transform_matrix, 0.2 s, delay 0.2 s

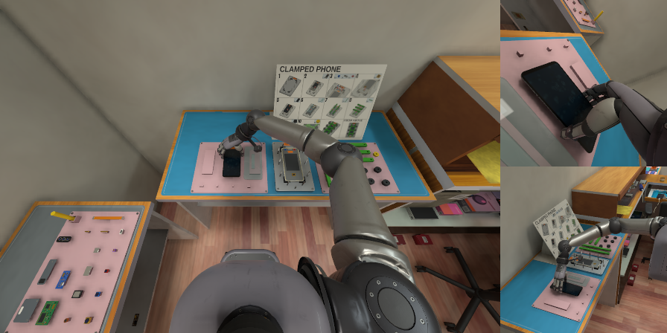R 522 75 25, 0 1 -100, -11 99 1, 69, tips 13 -1 105, 17 80 106, 3 80 105, -10 78 102. Base. Head 0 59. Camera 119 -1 603, 51 0 -86, 0 -100 0
matrix: -0.994 -0.110 -0.004 0.522 -0.110 0.994 0.006 0.075 0.004 0.006 -1.000 0.025; gripper: 0.069; thumb: 0.013 -0.001 0.105; index: 0.017 0.080 0.106; middle: 0.003 0.080 0.105; ring: -0.010 0.078 0.102
base: 0.000 0.000 0.000
head: 0.002 1.029

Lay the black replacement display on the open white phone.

matrix: -0.994 -0.110 -0.004 0.522 -0.110 0.994 0.006 0.073 0.004 0.006 -1.000 0.046; gripper: 0.054; thumb: 0.013 0.005 0.105; index: 0.017 0.076 0.106; middle: 0.003 0.079 0.105; ring: -0.010 0.077 0.102
